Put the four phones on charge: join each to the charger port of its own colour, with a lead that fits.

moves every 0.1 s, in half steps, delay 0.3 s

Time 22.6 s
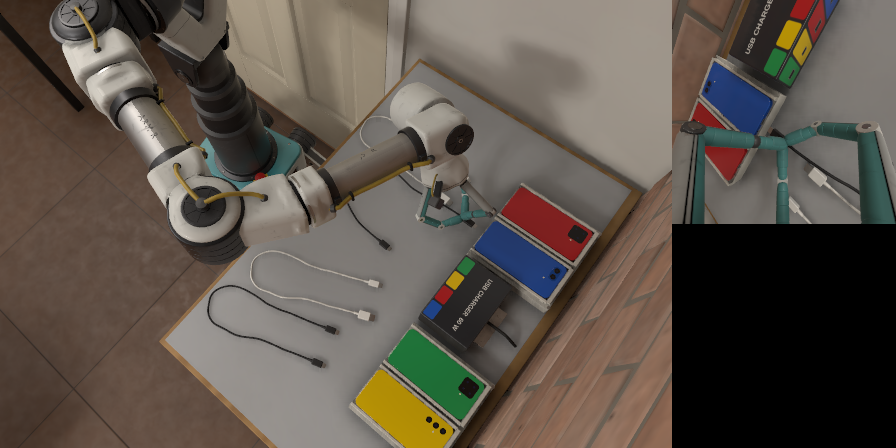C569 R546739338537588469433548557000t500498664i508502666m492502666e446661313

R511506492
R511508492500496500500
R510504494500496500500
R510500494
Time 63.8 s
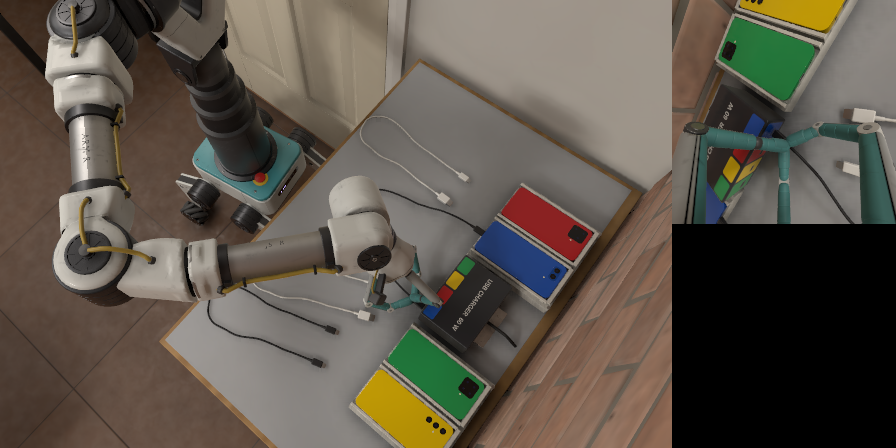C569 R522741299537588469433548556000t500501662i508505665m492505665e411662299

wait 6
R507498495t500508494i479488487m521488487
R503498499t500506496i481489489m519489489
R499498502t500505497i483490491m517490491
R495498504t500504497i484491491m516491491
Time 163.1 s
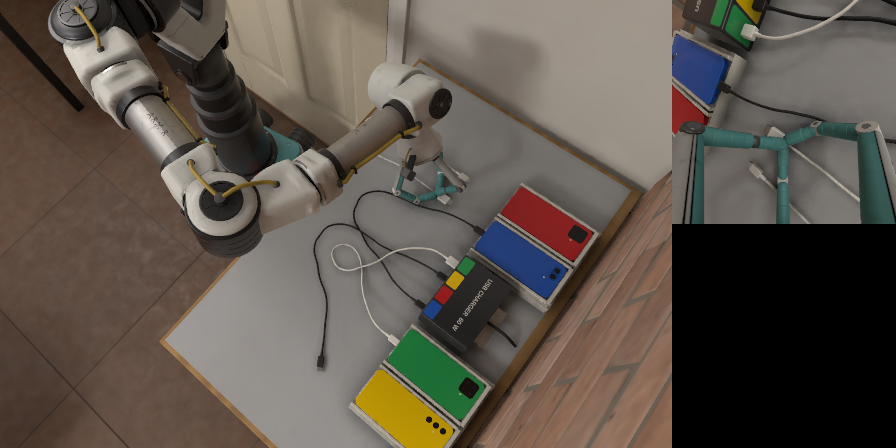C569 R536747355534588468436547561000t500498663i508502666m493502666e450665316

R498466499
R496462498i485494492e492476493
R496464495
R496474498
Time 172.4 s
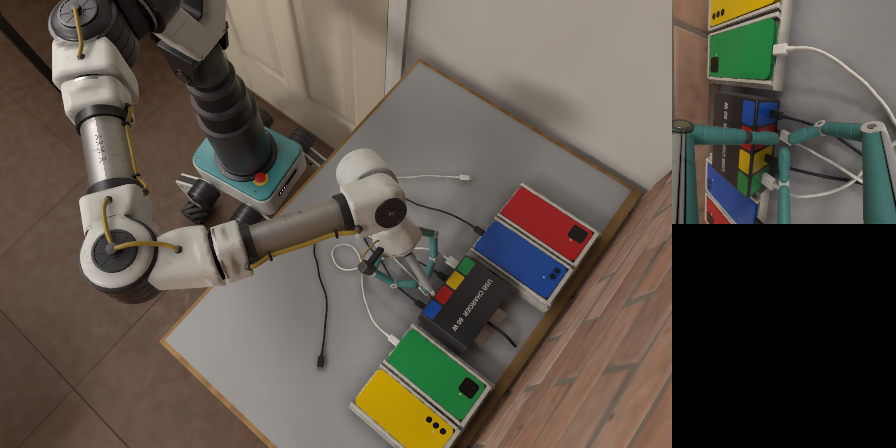C569 R525741306538584460466553578013t500486667i511506667m489507667e418663300

R498496504
R497494505496494500500
R495492504489484499500
R495492504483474498500e476494494
R495492504479466497500e470492493
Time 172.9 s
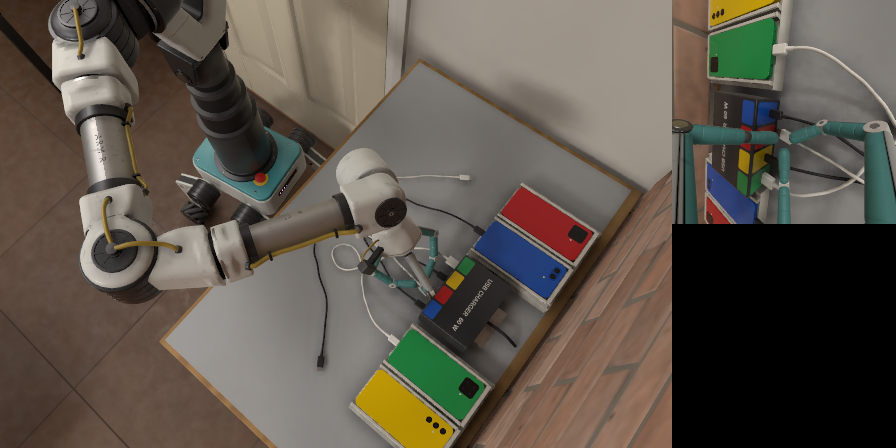C569 R525741306537584460466553578017t500485667i513507667m488507668e418663300

R495494504478464499500e468494492
R495494504476464498500
R495496504476464498500
R495494504477464496500
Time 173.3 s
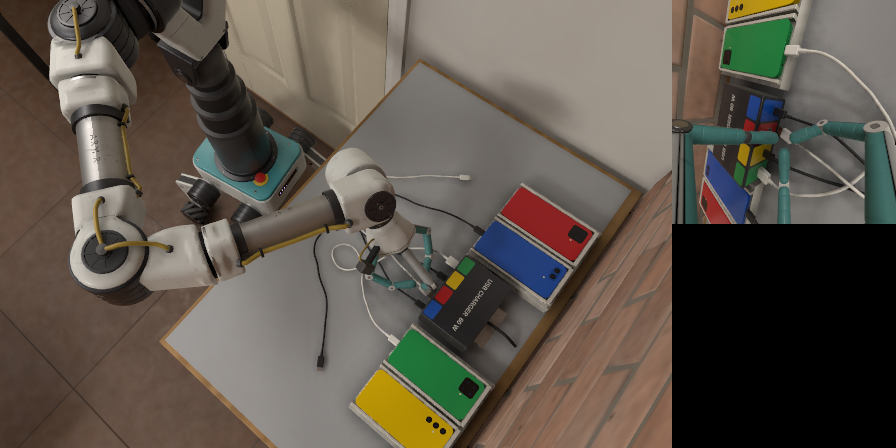C569 R525740307543580459457558569017t500485667i513507667m488507668e415662300

R495492504481470497500
hold
hold
hold
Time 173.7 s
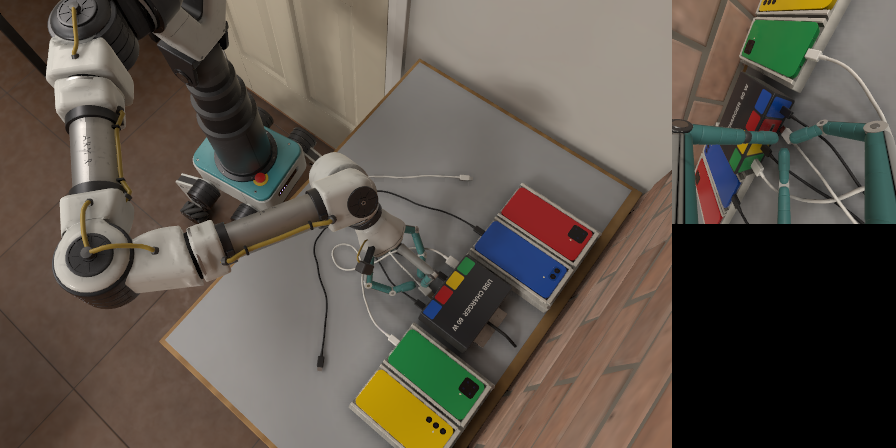C569 R525739307552574458446567551017t500485667i513507667m488507668e410662298

hold
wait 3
R497494505508504511500
R495492509517508523500e525480504
R494488511526512532500
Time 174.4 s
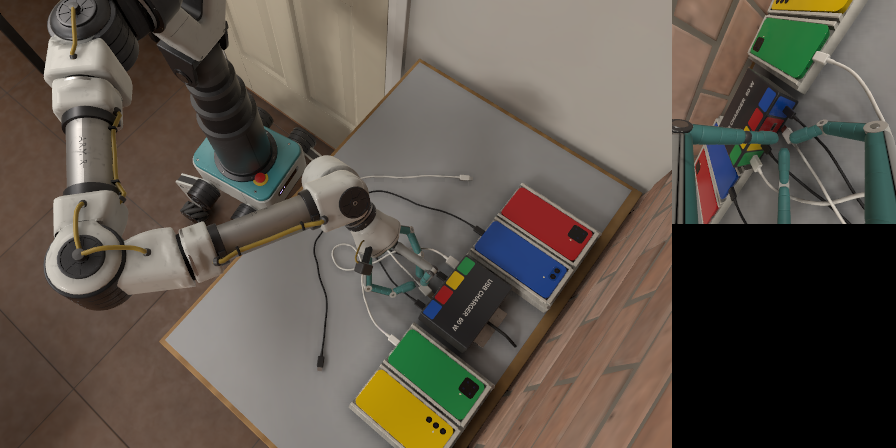C569 R525738307556572459443570543017t500485667i513507667m488507668e408662298

R495488513528514536500
R493488512530516537500
R493486512526514535500
R494490511519510524500
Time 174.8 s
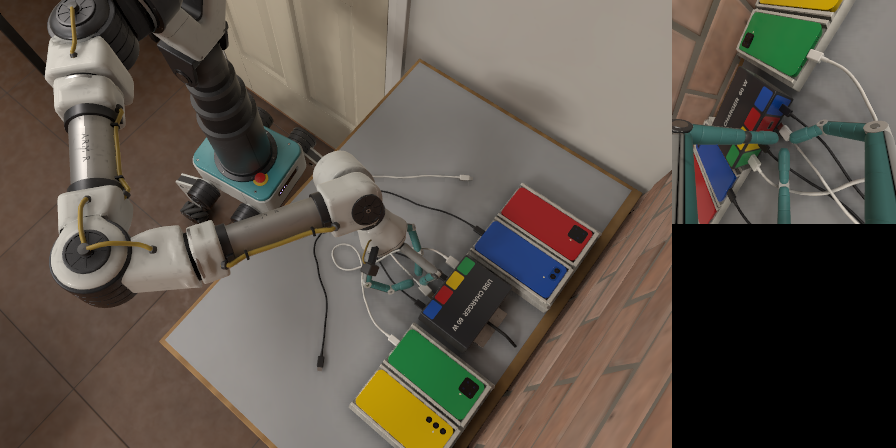C569 R524738308548579463438561550017t500485667i513507667m488507668e411659299

hold
R497496505504502505500
hold
hold
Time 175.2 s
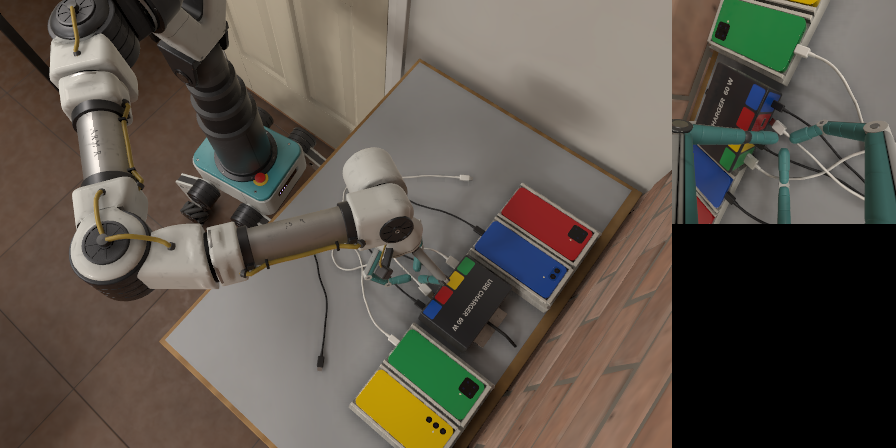C569 R522738310528592473433539563017t500485667i513507667m488507668e418657300

hold
hold
R504510500500502500500
R509522496500504500500
R513536493500506500500
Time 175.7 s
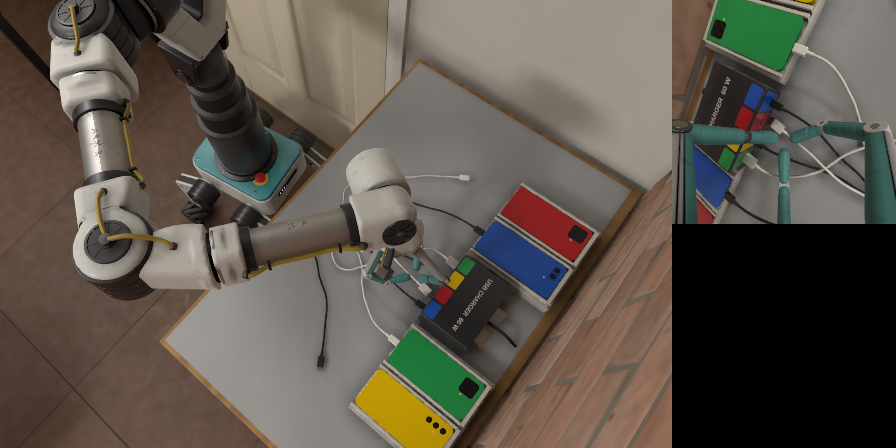C569 R521738311527593474433537564017t500485667i513507667m488507668e419657301

R513540493499506497500
R510536494
R505526496
R501516498500502500500
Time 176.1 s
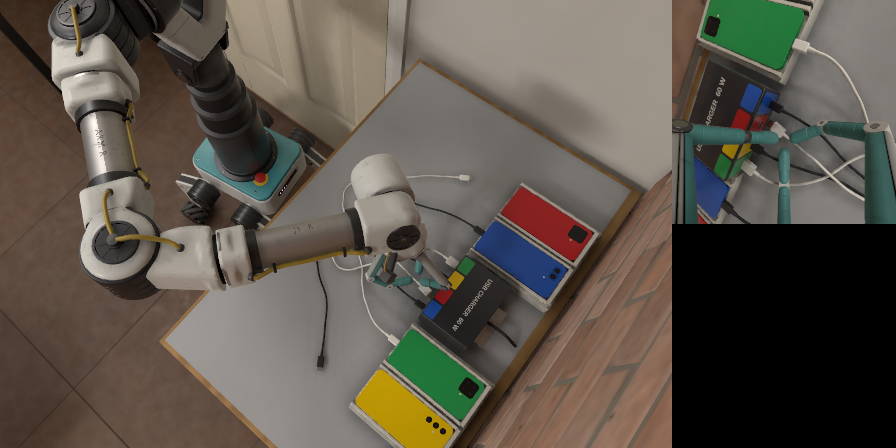C569 R523742309526593474434537565017t500485667i513507667m488507668e420659301

R500508500
Ri499501501m499501500
hold
Rt500500501
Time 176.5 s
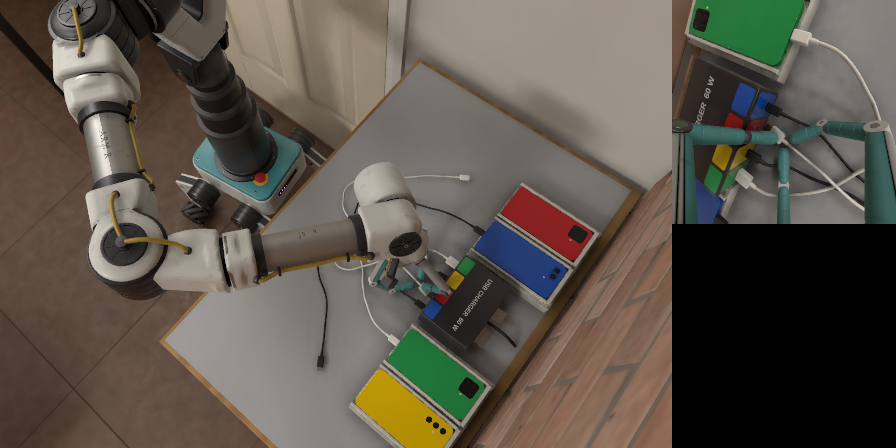C569 R524746309526593473435538566016t500485667i513507667m488507667e421661301

Ri500501501
R499502502t500504501i496498501m504498501
Rt500505500i496498500
R499502502t500505500i495497500m504498501
R499502502t500505500i495497500m504498500
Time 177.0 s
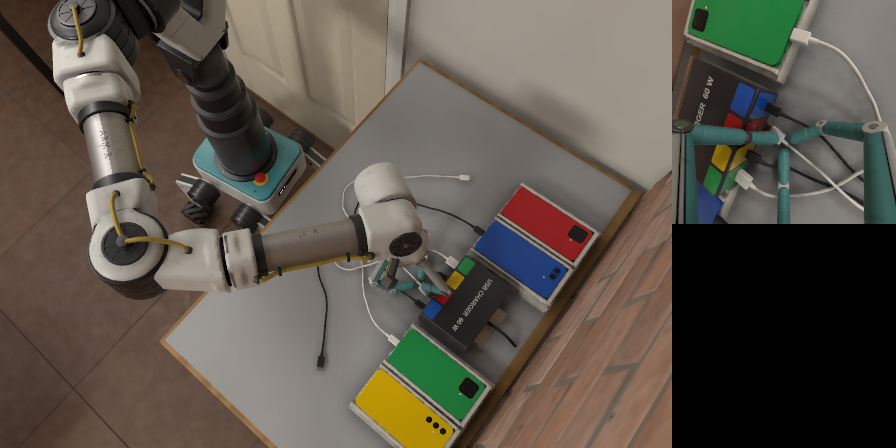C569 R524746309526593473436538567016t500486667i512507668m487507667e421661301

Rt500505500i495497500m505498500
Rt500505500i499499499m505498500
Rt500505500m500500499
R499510502t500505500m500500499
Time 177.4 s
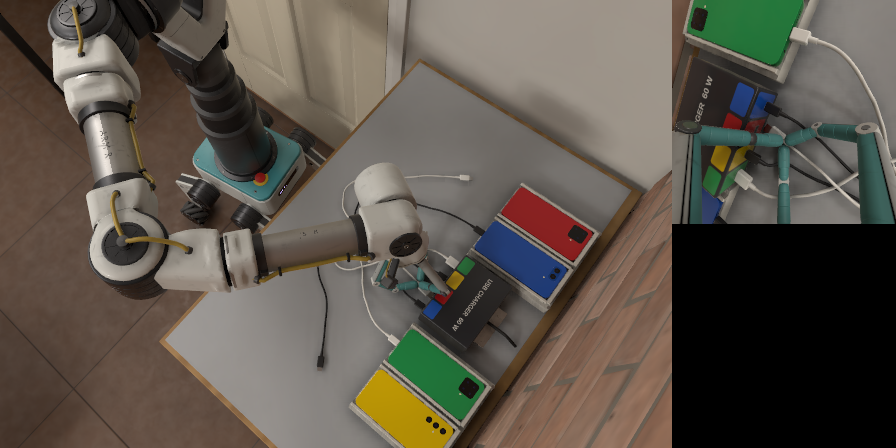C569 R524746309526593473436538567004t500492667i507504668m491505668e422661301

R497514501t500504500
R497518501t500504501
R497520501i500499500
hold
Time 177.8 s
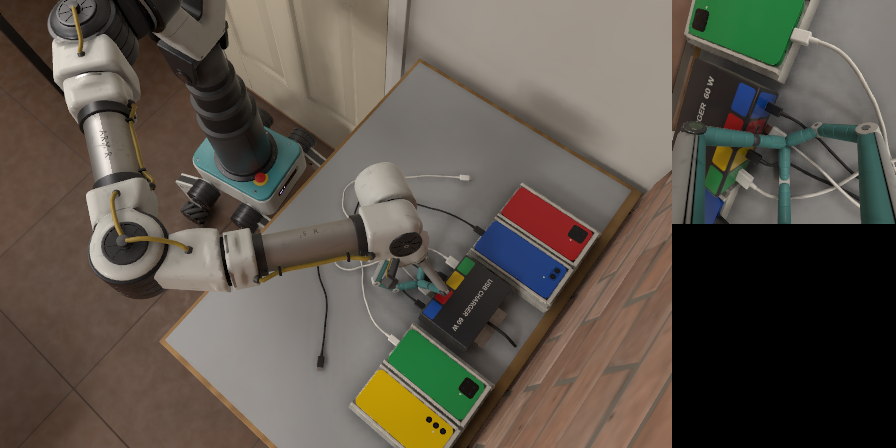C569 R524746309527593473436538567002t500496667i507505668m492505668e422661301

Rt500504501i500499500
hold
hold
Rt500500501i497498498m503498498
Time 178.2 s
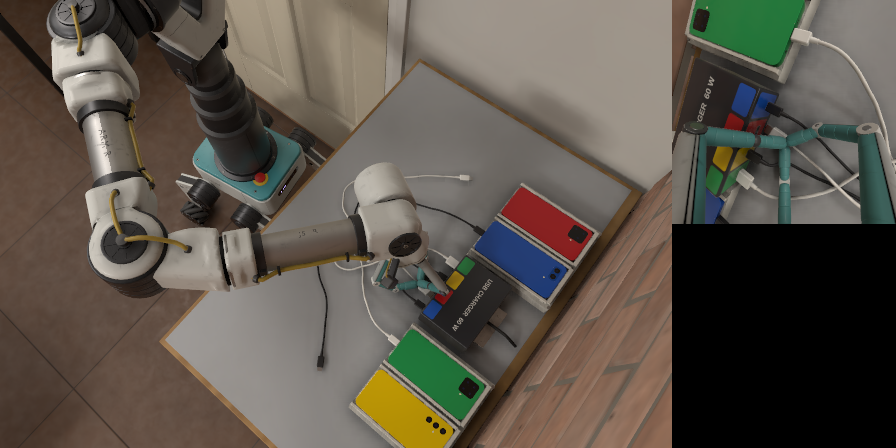C569 R524746308527592473436538567002t500497666i507505668m492506668e422662302

Rt500504498i492495495m508495495
Rt500508495i487492492m513492492
Ri489493493m511493494
Ri488493493m512494494
Rt500508496m512494493
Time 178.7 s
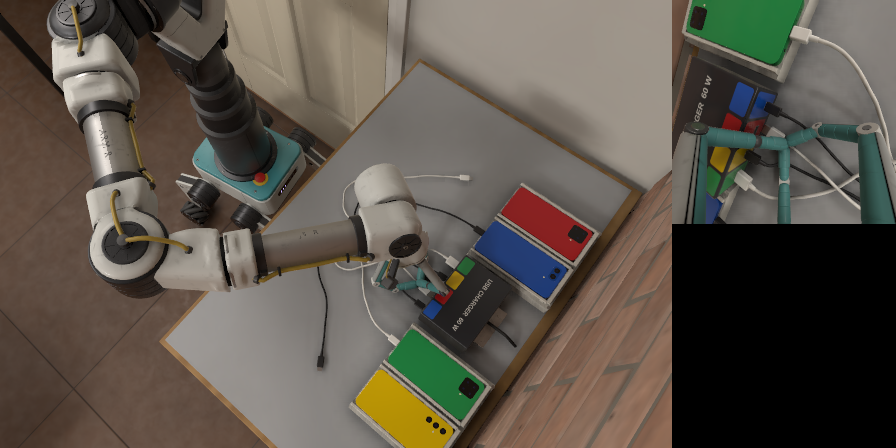C569 R524747309527593473436538567000t500499665i507504667m492504666e422662302

Rt500505498i490495495m509496496
Rt500502501i494497498m505498499
Rt500501501i495498498m504499499
hold
Ri495498498
hold
R498504499t500502501m505498499
R498498499t500503500i494497497m506498498
R497492501i493497497m506497498
R497488501t500502500i494497498m505497498
R493480505i495497498m504498498
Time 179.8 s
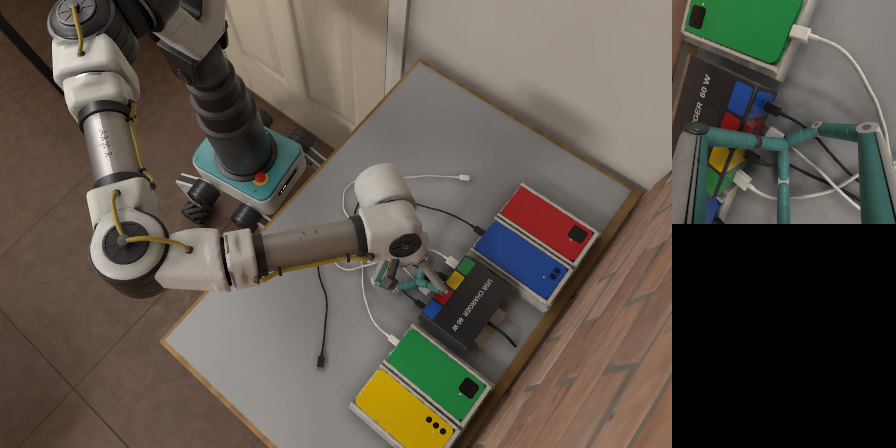C569 R524747309526593473436537567000t500500664i508504666m492504666e422662302

R491472509498498499500m504498498
R488468514500492500500i495496497m505497498e482482495
R485468515502486501500t500504498i494496496m506497497
R482474515501482503500i493495496m506496496
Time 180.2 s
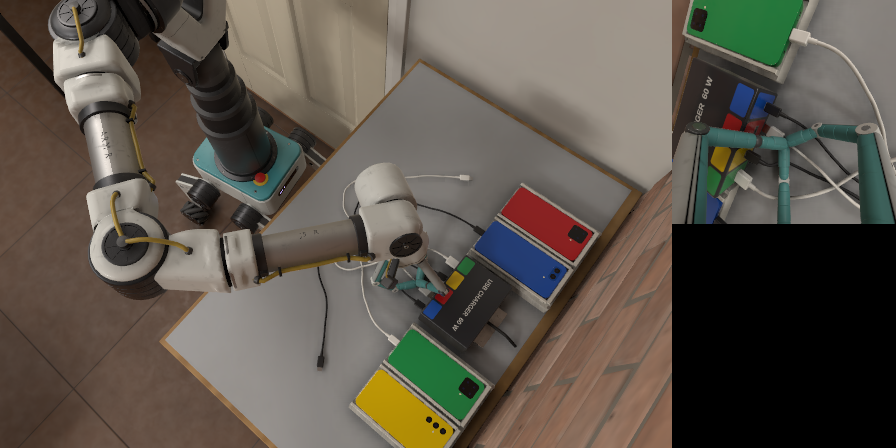C569 R524746308526593473435537567000t500499666i507505667m493504667e421661301

R483482514501484503500t500505497i493495495m507496495
R488488509501488503500i492494495m508495495
R493494508t500504498i494496496m506496496
Rt500500501i498498499m502499499
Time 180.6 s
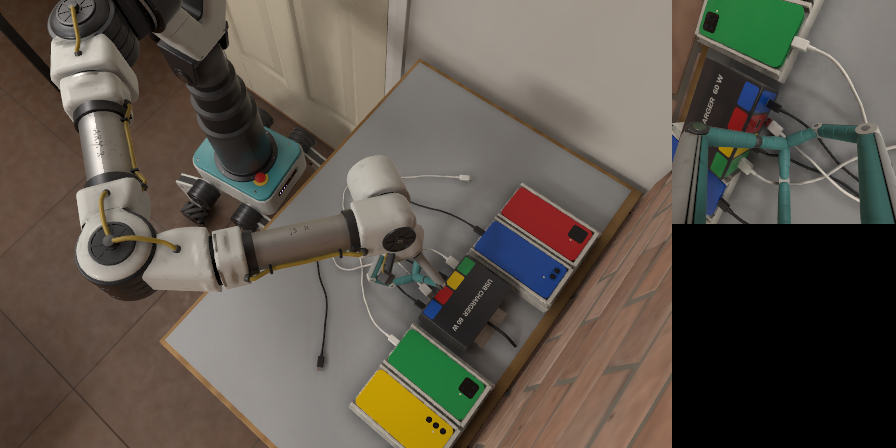C569 R522741310527593475431537563000t500499666i506505667m493504667e418658301

Rt500500501i498499499
Rt500500499
Rt500501499i498499498
Rt500501499
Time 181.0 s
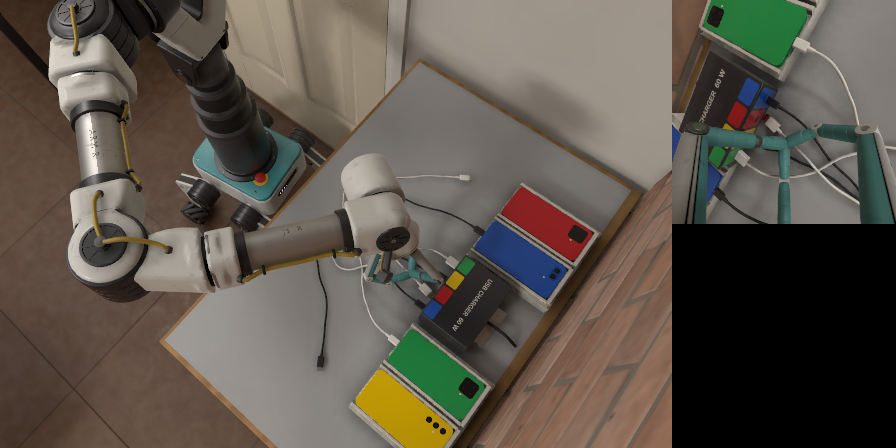C569 R520740312528593477428536559000t500498667i507505668m493504667e417658300

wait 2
Rt500499500i499499499m501500499
Rt500494500i502501499m498501499
Rt500488501i505503500m495503500
Rt500488501i506504500m494503500
Rt500493501i504502501m496502501
hold
R501500503500504500500
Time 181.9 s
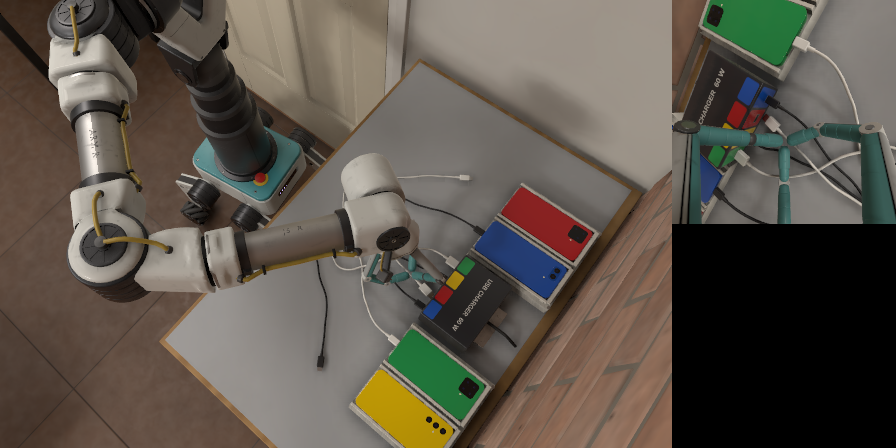C569 R520740312527593477428536559011t500489667i510507667m489506667e417658300

R504506502502508501500t500501500
R507512504504514502500
R508516502504520505500
R507518504504522505500
R505520503504520505500
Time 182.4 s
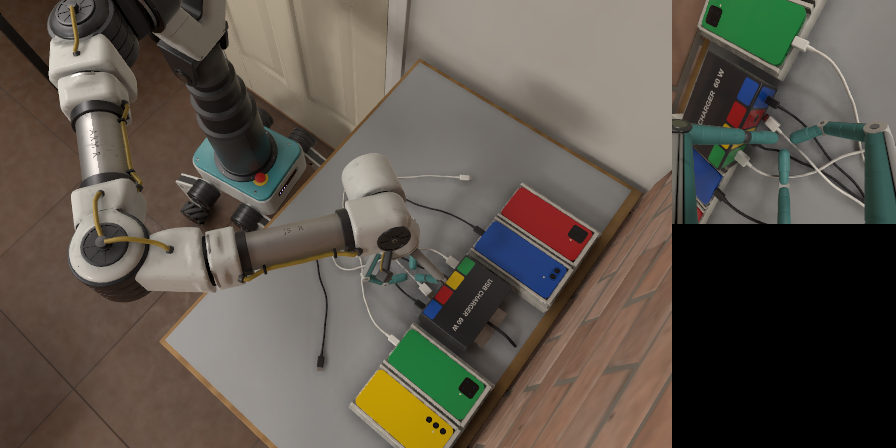C569 R520740312527593477429536560018t500485667i513508668m487508668e417658300

R503520504503516504500
R499520502
R499514502
R499508502
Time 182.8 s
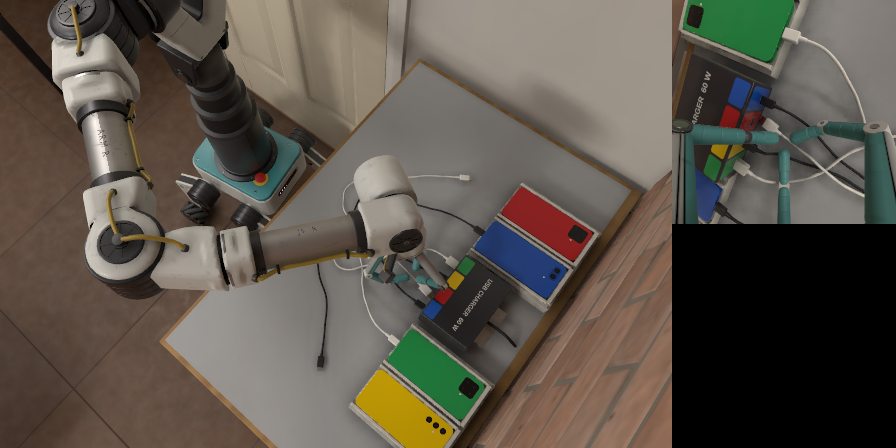C569 R521743312523595477434533568017t500486667i513508668m487508668e422660302

Rm501501500
hold
hold
hold
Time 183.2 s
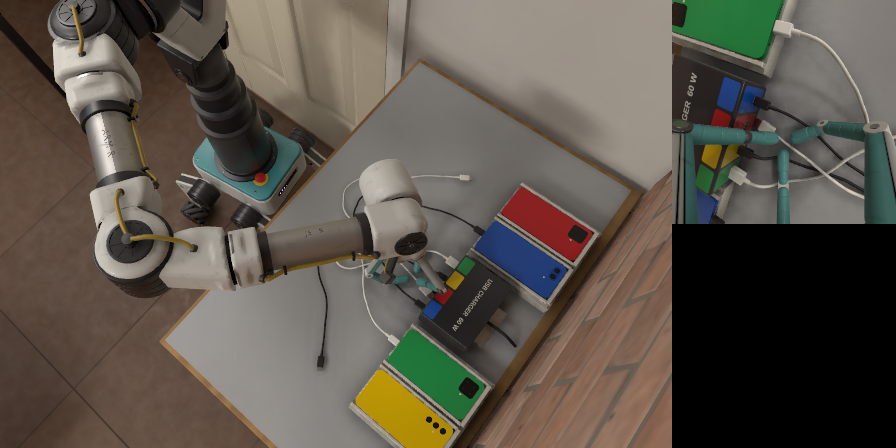C569 R521746312520595476438531572017t500486667i513508668m486507667e423661302

R498500504t500505500i495497499m505499500
R498502504
R499504502t500505501i496497500m504499501
Rt500501499i498499499m502500499
R499502502t500504498i495497498m505498498
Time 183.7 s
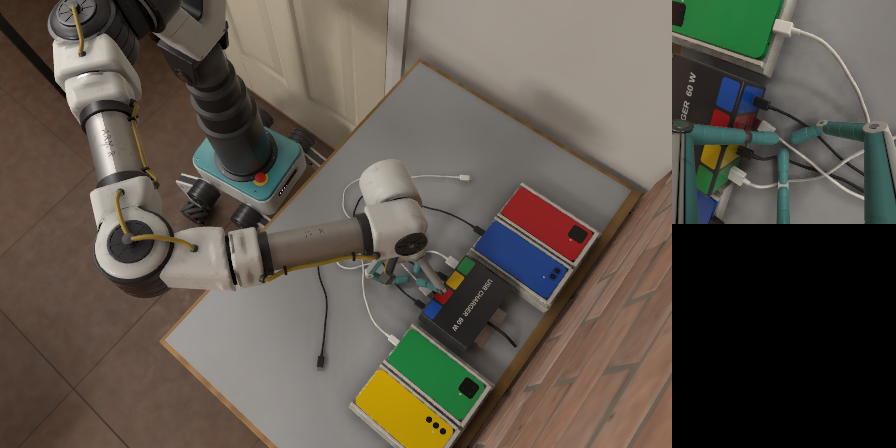C569 R521747312520595477438531572014t500487667i512507668m488506667e423661302

R499504502t500501500i499500501m502500501
Rt500500501
Rt500498501i502501502m500502502
Rm500502502
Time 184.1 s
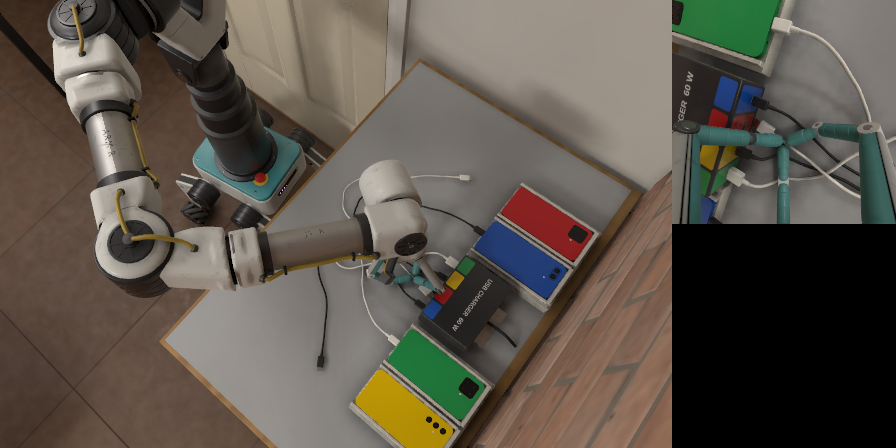C569 R521747312520595477438531572005t500491667i508505667m491504666e423661302

Rt500499501i502501502
Rt500499501m500503502
Ri502502502m499503502
Ri503502502
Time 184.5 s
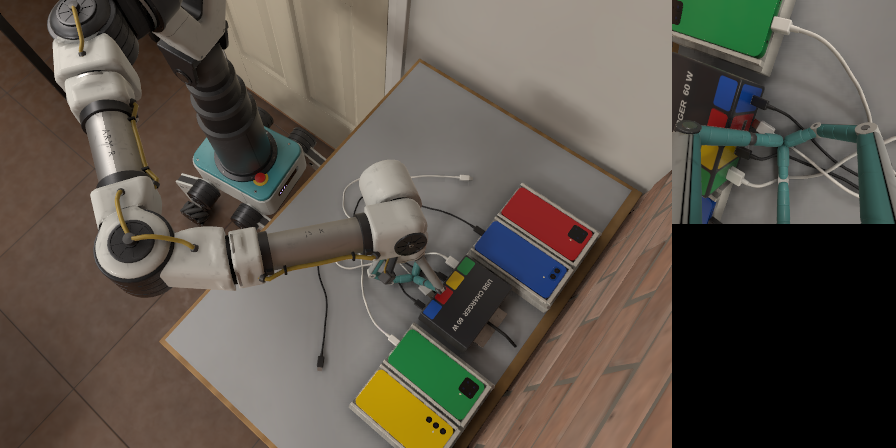C569 R521747312520595477438531572003t500491667i506503667m493503667e423661302

Rm499503502
Rm499504502
hold
R499502502
R499496502i503502502
R499490502i503502503
R496484503
R494478506t500501500m499503502
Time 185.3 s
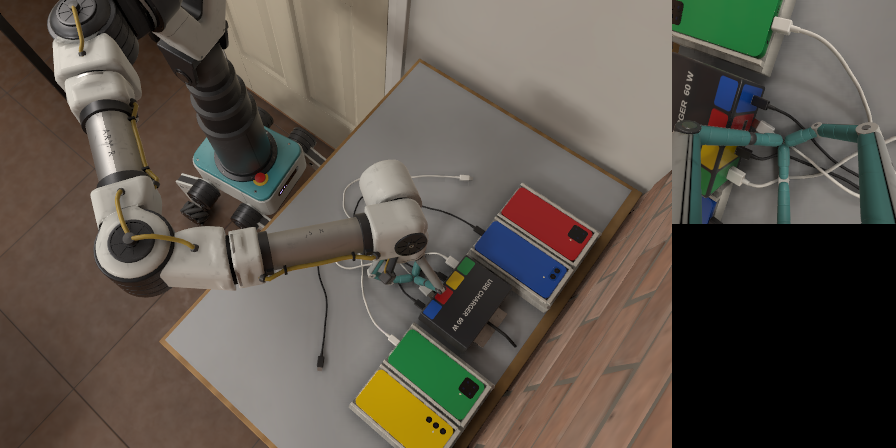C569 R521747312520595477438531572004t500491668i507504667m493504667e423661302

R493474508i499499499
R493472508i498499498m500499500
R493472508m501498498
R492472510i499499499m501497498
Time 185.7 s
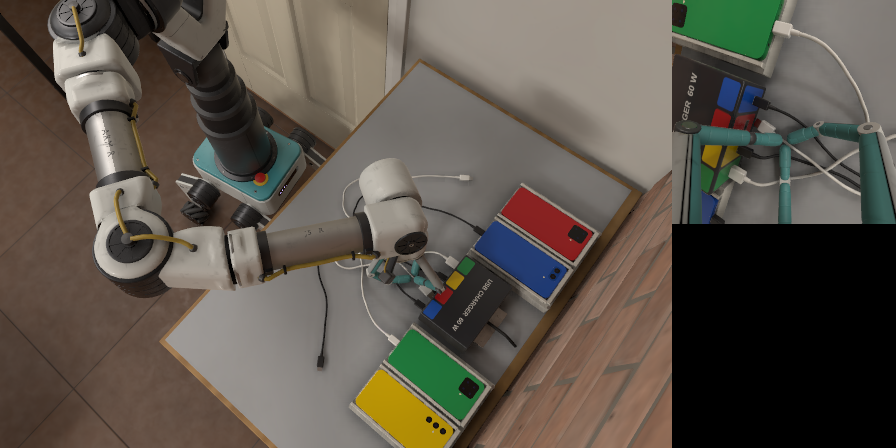C569 R521746312520595476438531572008t500491668i510506670m492506669e423661302

R490472510
R491476509
hold
hold
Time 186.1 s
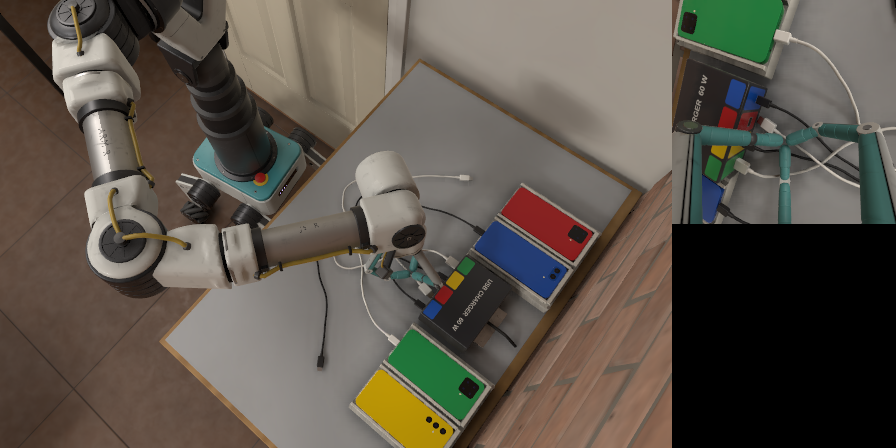C569 R520742313520595476438531572005t500492668i508505668m492505668e422659302

hold
hold
hold
hold
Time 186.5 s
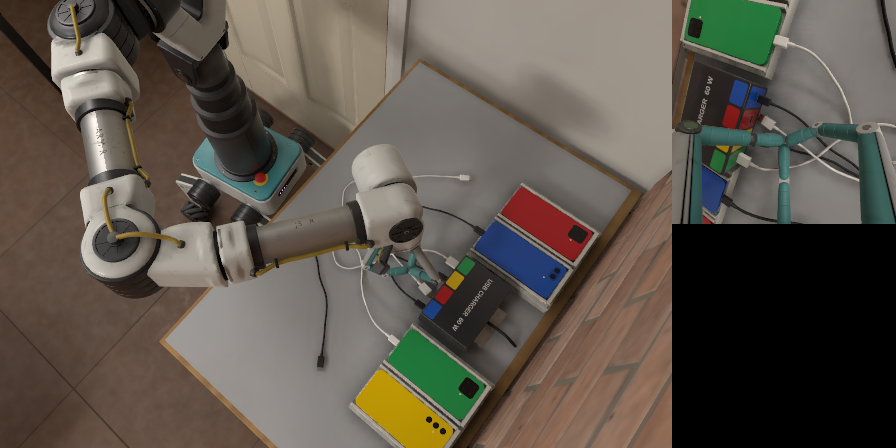C569 R519739313520595476438531572005t500492668i508504668m492504668e421658301

hold
R504506500
R508514498
R512526495499502497500
R513534493
R510534494
R507530499498502499500
R504518502
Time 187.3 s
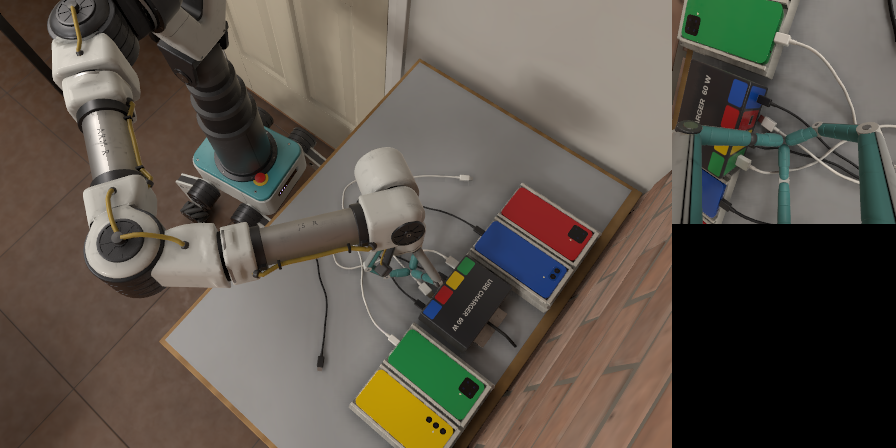C569 R520741313520595476438531572005t500492668i508504668m492504668e422659302

hold
R499500502
hold
Rm500501500
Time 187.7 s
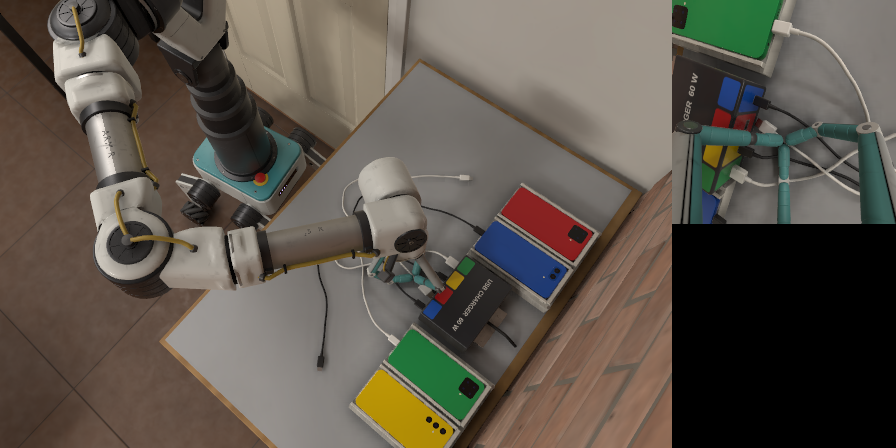C569 R522746312521595475439532572004t500492668i508504668m492504668e423661302

hold
R499500502t500505500i495498500m504498500
R499502502
R499504502t500506500i495498500m504498501e500498500
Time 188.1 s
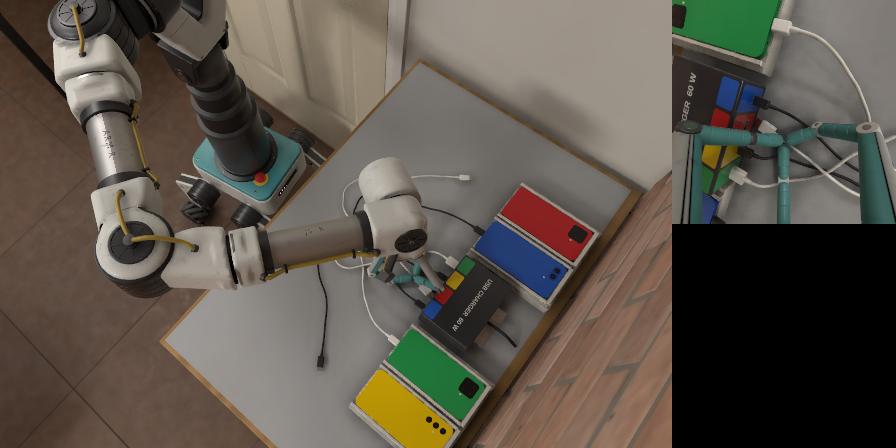C569 R522747312521595475439532572004t500492668i508504668m492504667e423661302

Rt500506499i495497499m505498500
R499506502t500507498m505497499
Ri494496499m506497499
Rt500503498
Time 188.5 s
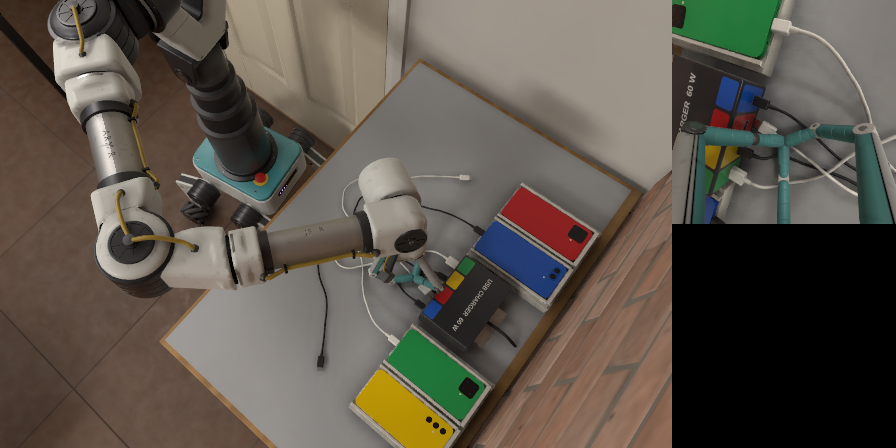C569 R522747312521595475439532572000t500495669i505503668m495503668e423661302

Ri498499498m503499498
R498508504t500506496i495497496m506497496
R494506506t500510494i491495494m509496494
R490504510t500512493i488493493m512494493
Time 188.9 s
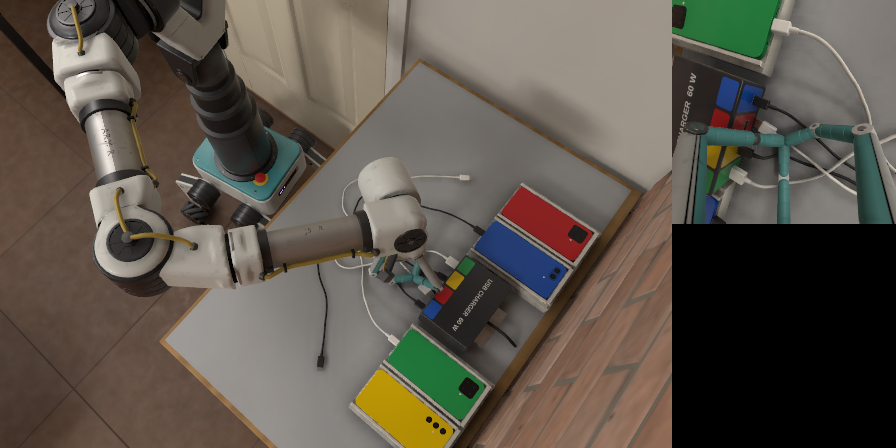C569 R522747312521595475439532572000t500495670i505503669m495502669e423661302

R488504514
R485504515
R485504515m512494493
R485504515
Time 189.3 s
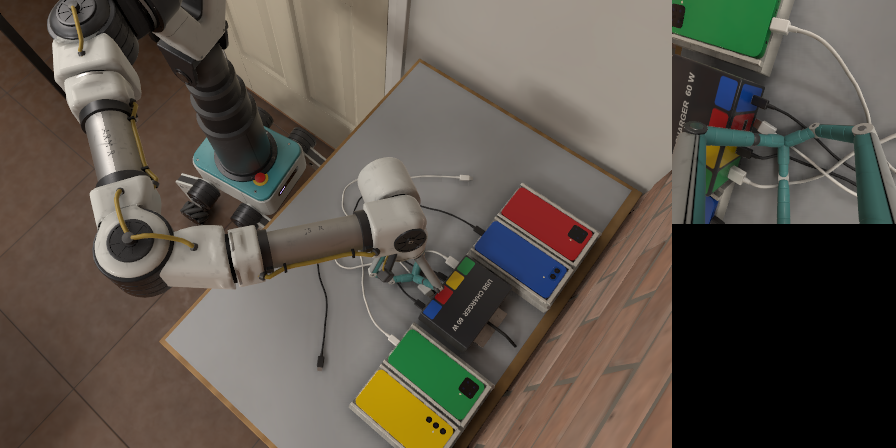C569 R521747312521595475439532573000t500495669i505503668m495502668e423661302

R485504515
R488504514i489494493
hold
hold
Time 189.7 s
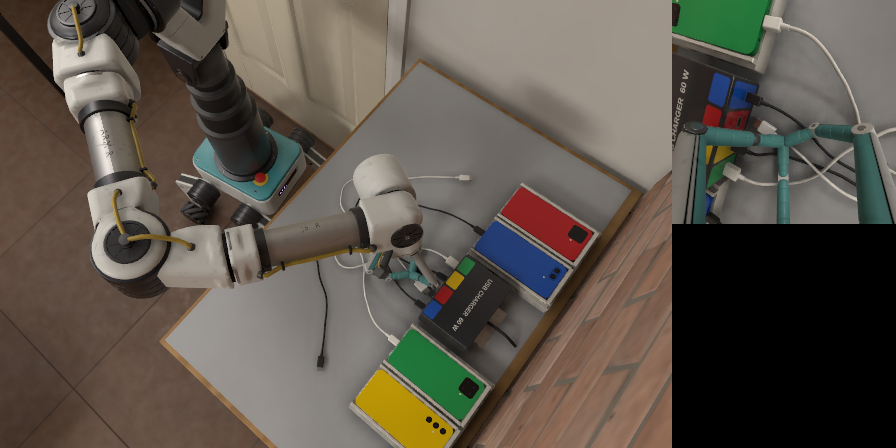C569 R520747314521595475439532573000t500496669i505502668m495502668e422661302

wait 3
R495498504t500509494i490495494m510495494
R495490504t500501496i498499496m503500496
R496478503t500492499i506504499m495504499
R500468500t500490500i508505500m492506500
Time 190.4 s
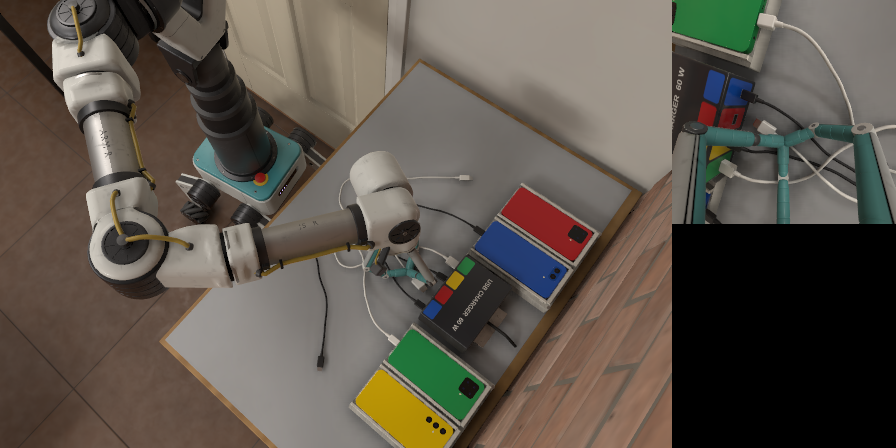C569 R519747315521595475439532573000t500495669i505502668m495502668e422661302

R506462497i508505501m492505501
R508464493t500496500
R508474493i501501500m499501500
hold
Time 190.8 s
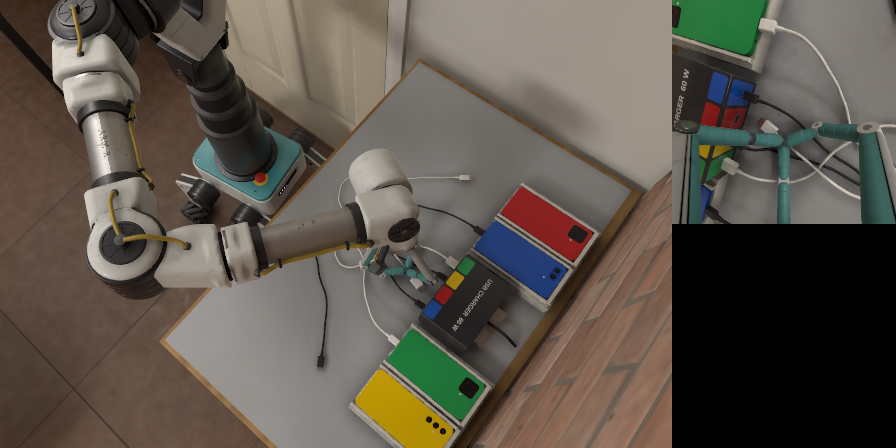C569 R518745315521595475439532572009t500488667i510505667m491505667e421660301

hold
hold
hold
hold
